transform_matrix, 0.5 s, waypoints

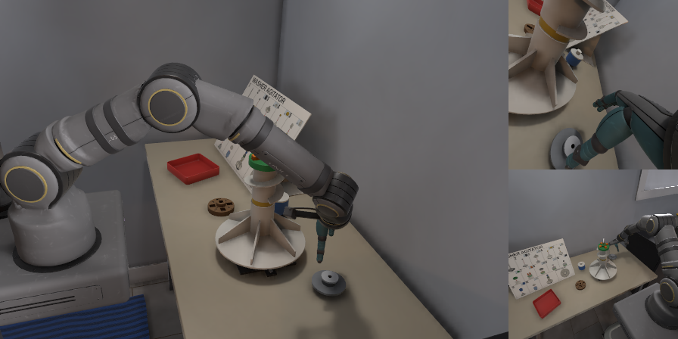R 580 -64 111, 0 0 -100, 59 81 0, 81, tips 12 -10 103, 18 89 104, 4 90 105. Base. Camera 193 -678 657, 30 83 -47, 95 -31 5
matrix: -0.807 0.591 -0.003 0.580 0.591 0.807 0.001 -0.064 0.003 -0.001 -1.000 0.111; gripper: 0.081; thumb: 0.012 -0.010 0.103; index: 0.018 0.089 0.104; middle: 0.004 0.090 0.105
base: 0.000 0.000 0.000

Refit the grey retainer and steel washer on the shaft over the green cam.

matrix: -0.868 0.497 0.001 0.594 0.497 0.868 -0.002 -0.083 -0.002 -0.001 -1.000 0.044; thumb: 0.012 -0.009 0.104; index: 0.018 0.088 0.105; middle: 0.004 0.089 0.105
